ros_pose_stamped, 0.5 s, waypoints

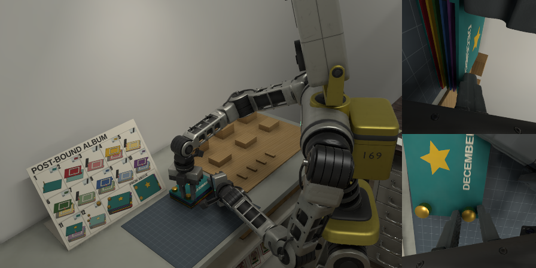R 487 -71 51, 0 0 -100, -98 20 0, 28. L 424 -166 47, 55 -79 -28, 16 -23 96, 0. Base. Camera 134 1005 973, 22 -83 -51, -97 -21 -8
right_pose: {position: {x: 0.4868, y: -0.0708, z: 0.0509}, orientation: {x: 0.634, y: -0.773, z: 0.001, w: 0.001}}
right_gripper: {position: 0.0280}
left_pose: {position: {x: 0.4243, y: -0.1657, z: 0.0472}, orientation: {x: 0.764, y: 0.239, z: 0.179, w: 0.572}}
left_gripper: {position: 0.0000}
base: {forward: 0.0000, left: 0.0000, turn_left: 0.000}

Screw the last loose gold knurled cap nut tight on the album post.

right_pose: {position: {x: 0.4869, y: -0.0708, z: 0.0503}, orientation: {x: 0.590, y: -0.807, z: 0.002, w: 0.001}}
right_gripper: {position: 0.0000}
left_pose: {position: {x: 0.4244, y: -0.1647, z: 0.0445}, orientation: {x: 0.767, y: 0.240, z: 0.178, w: 0.568}}
base: {forward: 0.0001, left: 0.0000, turn_left: 0.000}
